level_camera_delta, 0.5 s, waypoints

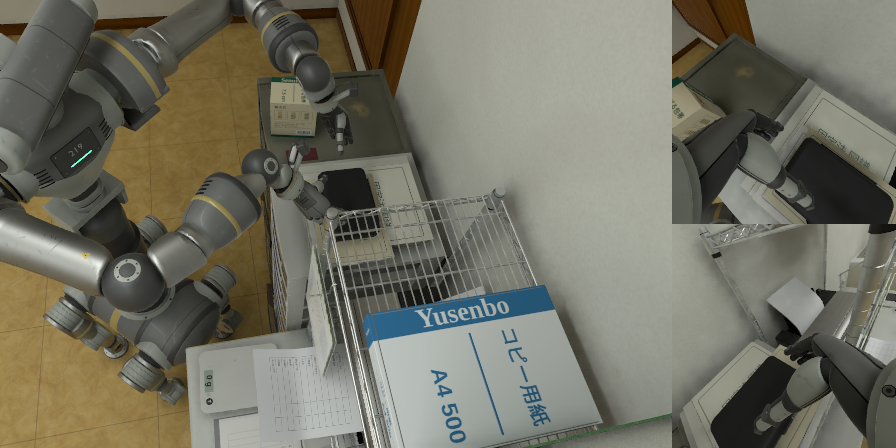R 89 919 585, 55 63 56, 53 25 -81, 81, tips 13 -10 103, 18 89 104, 3 90 105, -11 90 102, -24 88 86. L 112 937 743, 27 72 -64, -27 -58 -77, 81, tips 13 10 103, 18 -89 104, 3 -89 105, -11 -90 102, -24 -88 86. Camera 2171, 8 87 49, 100 -10 0

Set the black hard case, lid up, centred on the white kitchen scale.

R541527479511503545500 L519504469485467543500
